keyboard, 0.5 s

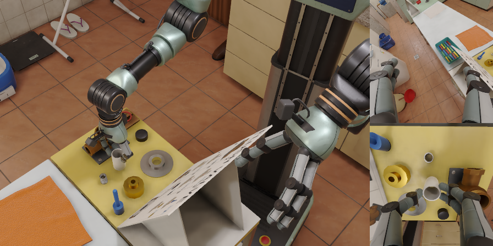R -179 964 695, 0 100 0, -74 0 67, 30, tips 0 -25 146, 12 22 147, -12 23 147. L 124 552 337, -63 66 -41, -25 34 91, 126, tips 0 75 145, 12 -74 147, -12 -74 147. Base. Camera 1036, 1 77 64, 100 -1 0

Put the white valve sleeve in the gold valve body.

R> a15 r67 w23 e1 x17 thumb 0 5 -2 index 0 -4 -1 middle 0 -4 -1
